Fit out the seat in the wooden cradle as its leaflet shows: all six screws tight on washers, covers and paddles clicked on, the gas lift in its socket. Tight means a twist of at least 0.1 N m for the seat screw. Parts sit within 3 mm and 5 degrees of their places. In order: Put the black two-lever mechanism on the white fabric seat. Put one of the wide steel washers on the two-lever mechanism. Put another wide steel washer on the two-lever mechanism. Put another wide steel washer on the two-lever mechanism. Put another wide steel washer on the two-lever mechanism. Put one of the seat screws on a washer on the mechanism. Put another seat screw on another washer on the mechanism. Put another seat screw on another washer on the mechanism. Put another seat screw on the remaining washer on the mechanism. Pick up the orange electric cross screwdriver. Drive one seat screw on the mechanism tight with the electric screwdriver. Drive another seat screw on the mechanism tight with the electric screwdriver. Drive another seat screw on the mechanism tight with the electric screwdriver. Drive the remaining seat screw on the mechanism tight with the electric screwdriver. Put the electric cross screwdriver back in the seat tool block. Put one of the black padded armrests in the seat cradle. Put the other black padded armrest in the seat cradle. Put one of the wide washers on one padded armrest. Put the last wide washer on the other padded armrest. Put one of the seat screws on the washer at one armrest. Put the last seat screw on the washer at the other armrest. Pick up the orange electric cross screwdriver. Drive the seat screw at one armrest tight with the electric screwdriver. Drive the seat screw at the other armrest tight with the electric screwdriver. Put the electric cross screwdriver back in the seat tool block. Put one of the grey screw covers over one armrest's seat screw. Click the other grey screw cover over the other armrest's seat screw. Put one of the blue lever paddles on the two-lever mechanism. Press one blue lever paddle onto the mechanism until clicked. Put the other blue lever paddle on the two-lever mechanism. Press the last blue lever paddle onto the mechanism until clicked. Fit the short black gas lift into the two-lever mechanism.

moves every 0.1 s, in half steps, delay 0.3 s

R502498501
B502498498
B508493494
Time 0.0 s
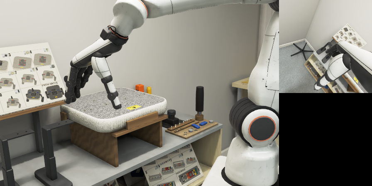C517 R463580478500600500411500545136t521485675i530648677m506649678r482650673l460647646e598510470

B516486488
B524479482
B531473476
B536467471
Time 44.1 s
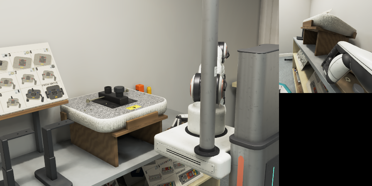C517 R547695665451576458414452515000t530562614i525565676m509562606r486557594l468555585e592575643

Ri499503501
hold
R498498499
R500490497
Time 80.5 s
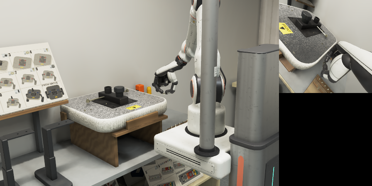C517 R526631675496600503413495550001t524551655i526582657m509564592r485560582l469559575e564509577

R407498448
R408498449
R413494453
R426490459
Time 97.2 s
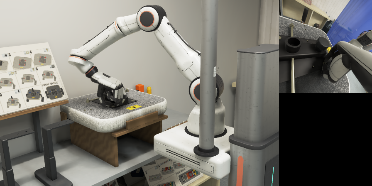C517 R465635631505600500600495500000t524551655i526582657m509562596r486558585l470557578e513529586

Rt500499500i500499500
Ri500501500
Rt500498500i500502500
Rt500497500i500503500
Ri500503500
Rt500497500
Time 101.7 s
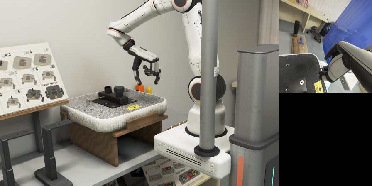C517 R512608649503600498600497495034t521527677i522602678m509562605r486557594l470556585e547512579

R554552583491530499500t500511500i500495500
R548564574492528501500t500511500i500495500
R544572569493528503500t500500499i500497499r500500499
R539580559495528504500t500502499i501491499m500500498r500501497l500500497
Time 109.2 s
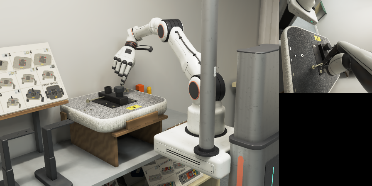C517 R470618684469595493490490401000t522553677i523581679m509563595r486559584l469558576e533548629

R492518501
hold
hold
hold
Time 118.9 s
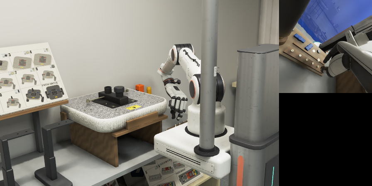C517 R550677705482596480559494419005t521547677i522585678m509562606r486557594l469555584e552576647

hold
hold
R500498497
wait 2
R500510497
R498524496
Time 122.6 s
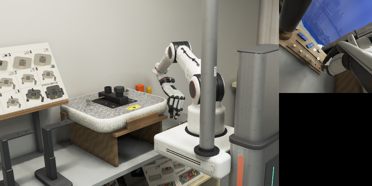C517 R544671705486597478573495431000t522553677i523581678m509563594r486559584l470558576e547570645

R451428492498464499500
R450428491498464499500
R447430492498464499500
R445432491498464499500
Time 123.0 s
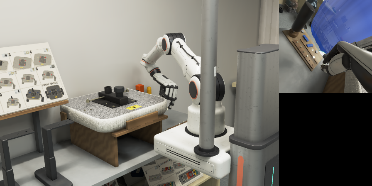C517 R535655704493597475589495454000t522553677i523581678m509563594r486559584l469558576e539560638

R445434488500464497500
R444434485500464497500
R443434484498464499500
R443438484500464500500
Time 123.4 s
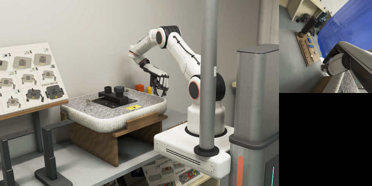C517 R525642702500597474597494477000t522553677i523581678m509563594r486559584l469558576e534553633

R441440483500464500500
R438442480501464498500
R438446480501464498500
R436446476500464500500
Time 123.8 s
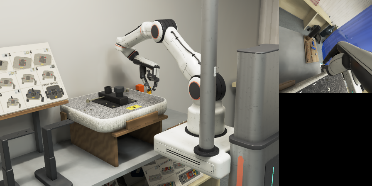C517 R511627699509596475599493509000t522553677i523581678m509563594r486559584l469558576e527543622

R435448474500464500500
R434452472500464500500
R432458471500464500500
R430462467500464500500
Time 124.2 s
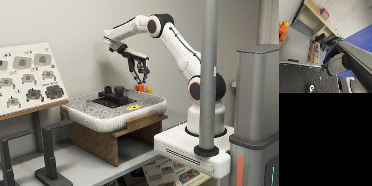C517 R499617695516596478594492532000t522553677i523581678m509563594r486559584l469558576e523539615

R430466465500464500500
R428472463502464501500
R426478462502464501500
R426486459502464501500
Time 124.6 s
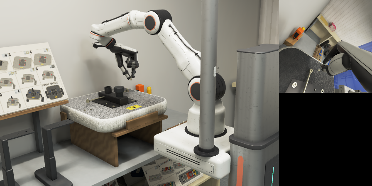C517 R484608688522596483582491557000t522553677i523581678m509563594r486559584l469558576e520534606

R427494458500466500500
R427502458500464503500
R429510459500464503500
R433518457500464503500
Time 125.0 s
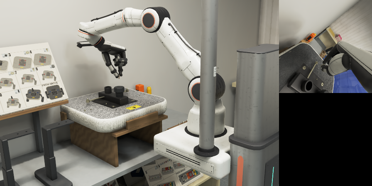C517 R467604680526596491563490577000t522553677i523581678m509563594r486559584l469558576e517531598

R431528458500464503500
R437536460500464503500
R442544461500464503500
R451548465500466503500
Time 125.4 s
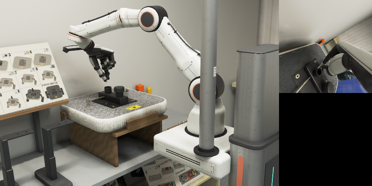C517 R452607671528596498539490592000t522553677i523581678m509563594r486559584l469558576e514530591

R463548473500470503500
R477542484500478503500
R493530493499488504500
R501518498499494504500
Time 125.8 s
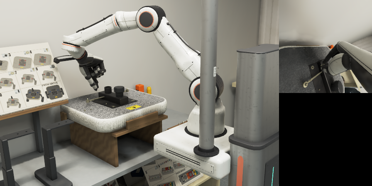C517 R438618663529596507511489599000t522553677i523581678m509563594r486559584l469558576e512529585

hold
hold
hold
hold
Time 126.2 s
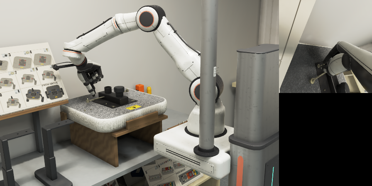C517 R437623662527596509505490599000t522553677i523581678m509563594r486559584l469558576e512529585

hold
hold
R506498502
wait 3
R502504501
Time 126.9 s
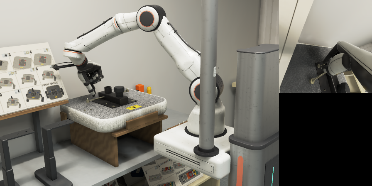C517 R437623662526596509505490599000t522553677i523581678m509563594r486559584l469558576e513529585

R502510501501500498500
R502512501
R500510500503500500500
R502506501
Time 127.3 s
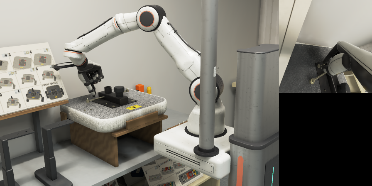C517 R437625662527596509505490599000t522553677i523581678m509563594r486559584l469558576e512529585

R503502500
hold
hold
hold
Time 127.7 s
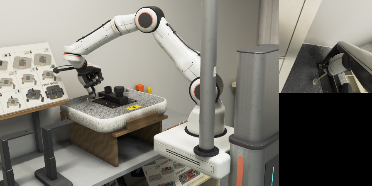C517 R437626663527596510505488599000t522553677i523581678m509563594r486559584l469558576e511530585

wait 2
R502500497
hold
R503500500
hold
R504500501
R503500500
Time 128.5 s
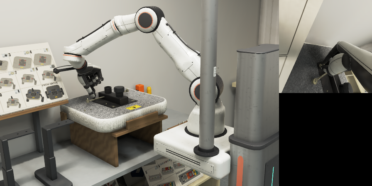C517 R436627662527596510505488599000t522553677i523581678m509563594r486559584l469558576e511530585

R503500500
R503500500
R503502500
hold
R503500500
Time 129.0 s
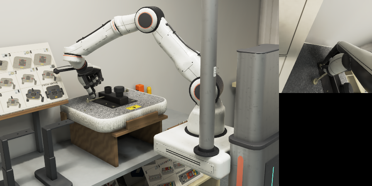C517 R437627662527596510505488599000t522553677i523581678m509563594r486559584l469558576e511530585

R503500500
R503502500
R503504500
R503504500
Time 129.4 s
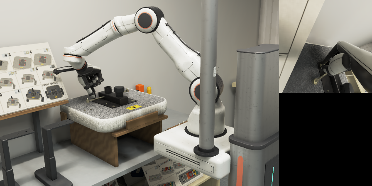C517 R436628662527596510505488599000t522553677i523581678m509563594r486559584l469558576e511530585

hold
hold
hold
hold
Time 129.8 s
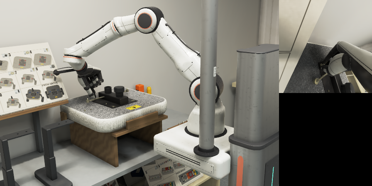C517 R436629662527596510505488599000t522553677i523581678m509563594r486559584l469558576e510531585

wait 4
Rt501504499i500496499
Rt500501500i500499500
Rt500499500i500501500
Rt500499500i500501500
Rt500498500i500502500
Rt500497500i500503500
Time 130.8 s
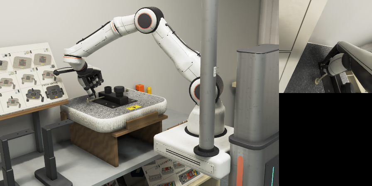C517 R436629662527596510505488599000t522552677i523581679m509563594r486559584l469558576e510530585

Rt500496500i499504500
Rt500496500
Ri500502500
Rt501497500
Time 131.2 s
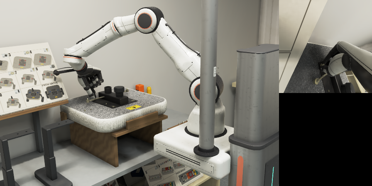C517 R436629662527596510505488599001t521550677i523583678m509563594r486559584l469558576e510530585

R503496500
R503488500
R503474500500502500500t501500500m500500501r500500501l500500501
R506458502500506500500t499502500i499500500m500498505r500498504l501498503
R514446508499514502500m500499507r500499507l500498505
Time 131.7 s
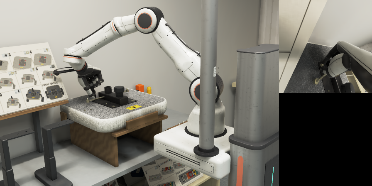C517 R436629662527596510505488599006t522546677i523586678m509563594r486559584l469558576e510530585

R532440518499524502500t499501500m500500507r500499507l501499505
R552440527499532502500m499502505r500500503l500499505
R567446533499536502500m499500503r500500503l501500503
R577454537500536503500m500500503
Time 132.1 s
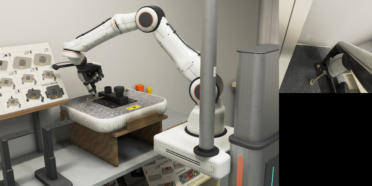C517 R438619663527596508513489599005t521547677i522586678m509561600r486557590l469556580e512529586

R580464540499536502500
R584472540500538500500
R589484541500538500500
R590490539500538500500
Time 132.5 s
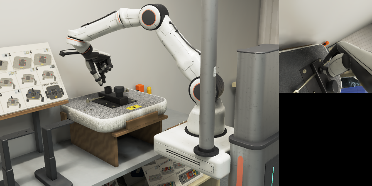C517 R450610669525597501535490593005t521547677i522586678m509562604r486557593l470556584e516527588

R590498539500538500500
R590506539502538501500
R588516538503536500500
R589520537503536500500
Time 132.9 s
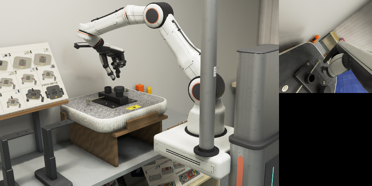C517 R470605679522597493563491577005t521547677i522586678m509562605r486557594l470556584e522526595

R586528534500538500500
R584534533500538500500
R581542531503536500500
R579544527503536500500
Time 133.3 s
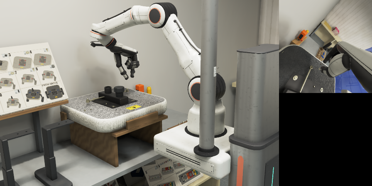C517 R488609687518598489582492557005t521547677i522586678m509562605r486557594l470556584e526528602

R576548525503536500500
R573554525503536500500
R570558523502536501500
R568558522503536502500
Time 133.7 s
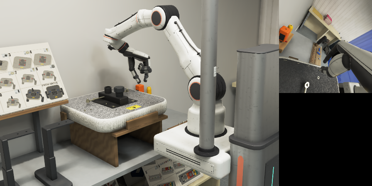C517 R505618694513598485594492532005t521547677i522586678m509562605r486557594l470556584e529531610

R567560520504536501500
R565564519503536500500
R563566518503536500500
R562566517504536501500
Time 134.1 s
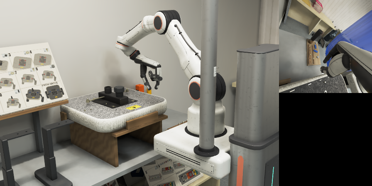C517 R520631699507598484600493505005t521547677i522586678m509562605r486557594l470556584e532538619

R559566517504536501500
R558568515503536500500
R558570515503536500500
R557570513504536501500
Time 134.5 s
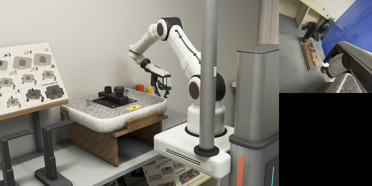C517 R531644703504599485598493480005t521547677i522586678m509562605r486557594l470556584e535544627

R557568513504536501500
R556568515504536501500
R550562513503532500500
R542552510503526500500
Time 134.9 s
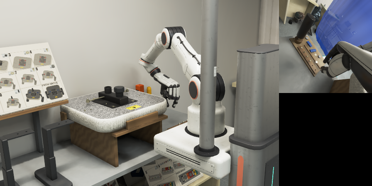C517 R543660707500599486589494454005t521547677i522586678m509562605r486557594l470556584e541556637

R530536506503518500500
R519522504503512500500
R509508501
hold
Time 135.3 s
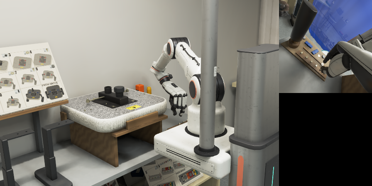C517 R555675711497599488573494432005t521547677i522586678m509562605r486557594l470556584e548571645

hold
hold
hold
hold
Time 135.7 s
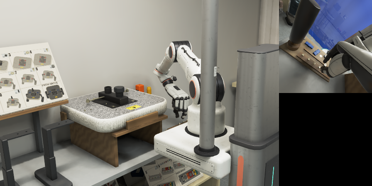C517 R556677711497599489571495429005t521547677i522586678m509562605r486557594l470556584e549572646

R500498497
R498498496
hold
R498498496
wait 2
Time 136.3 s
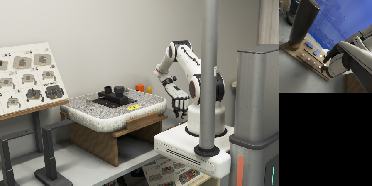C517 R556677711497599489571495430005t521547677i522586678m509562605r486557594l470556584e549572646

R501510498
R500524497
R500538497
R500540497
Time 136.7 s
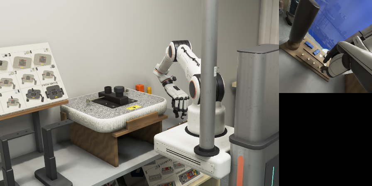C517 R556677711497599489571495430005t521547677i522586678m509562605r486557594l470556584e549572646

R500534497
R500520497
hold
R501500498
